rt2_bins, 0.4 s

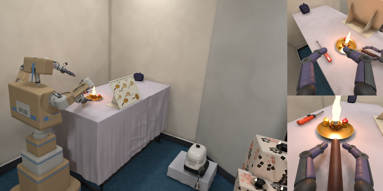R 557 -4 949, 88 32 -35, 34 -94 0, 39, tips 0 -28 146, 0 27 147. L 586 233 1166, 71 -49 -50, -57 -82 0, 42, tips 0 30 146, 0 -29 146. Base. Camera -935 -1582 1765, 81 49 -33, 53 -84 6

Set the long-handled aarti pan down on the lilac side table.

0 129 128 128 129 128 128 204 128 135 128 128 122 128 128 128 128 128 128 128 169 128 128 128 128 128 128 128 128 128
